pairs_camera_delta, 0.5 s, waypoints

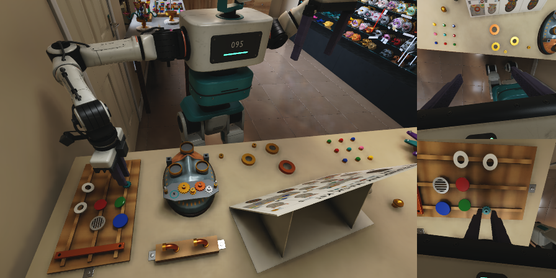R -278 127 640, -3 71 71, -5 -71 71, 23. L 331 -273 621, -4 71 70, -93 24 -29, 128. Base. Camera 610, 4 -71 -70

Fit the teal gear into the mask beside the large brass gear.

R: position x=+0 y=+17 z=+17 rotation rx=+0.0 ry=-0.1 rz=+0.1 | L: position x=+0 y=+0 z=+0 | base forward=+0 left=+0 turn_left=+0.0
